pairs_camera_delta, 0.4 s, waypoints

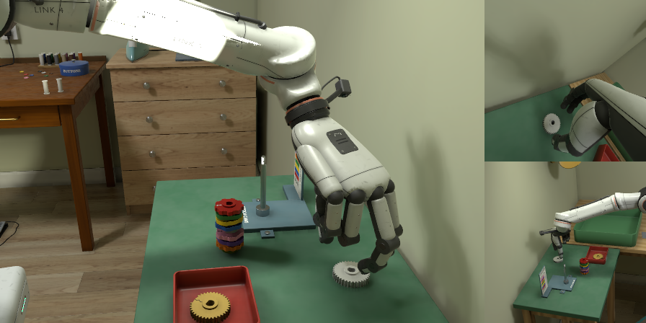R 159 125 711, 0 92 38, 58 31 -75, 66, tips 21 23 177, 34 110 178, 9 110 177, -14 57 93, -30 56 84. Base. Camera 454, -1 -92 -39

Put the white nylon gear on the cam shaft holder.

position x=+10 y=+5 z=+5 rotation rx=+0.3 ry=+0.5 rz=-0.3 thumb thumb_x=+0 thumb_y=+0 thumb_z=+0 index index_x=+0 index_y=+0 index_z=+0 middle middle_x=+0 middle_y=+0 middle_z=+0 ring ring_x=+0 ring_y=+0 ring_z=+0 little little_x=+1 little_y=+0 little_z=+0 | base forward=+0 left=+0 turn_left=+0.0
